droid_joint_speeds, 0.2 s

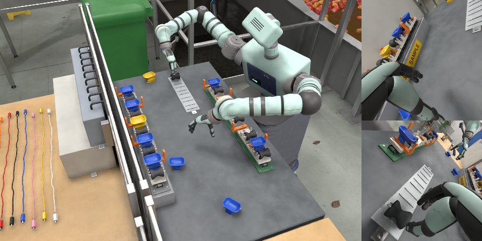R joints 113 123 -98 111 -66 84 87, 404 -409 924, -1 0 -100, 32 95 0, 37, tips 13 15 105, 18 64 105, 3 64 105. L joints 129 62 -104 88 -65 53 148, 613 95 960, -1 -1 -100, -52 86 0, 77, tips 12 6 105, 17 -84 105, 3 -84 105. Torso joints 122. Base. Camera 1245 803 1904, -43 -59 -68, -80 61 -2

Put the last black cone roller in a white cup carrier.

[0.00, 0.00, 0.00, 0.00, 0.00, 0.00, 0.00, 0.54, 0.000, 0.000, 0.000, 0.000, 0.000, 0.000, 0.000, 0.000, 0.000, -0.09, -0.37, -0.13, -0.84, -0.07, 0.04, 0.32, 0.04, 0.000, 0.000, 0.000, 0.000, 0.000, 0.000, 0.000, 0.000, 0.000, 0.000, 0.000, 0.000, 0.00]
